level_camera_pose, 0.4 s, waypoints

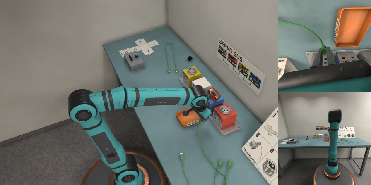R 228 1116 908, 21 97 13, -53 0 85, 14. Base. Camera 2000, -8 69 72, 99 12 0
R557779477521597513447500585014 B500500500

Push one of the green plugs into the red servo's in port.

R564785482524597509465500594000
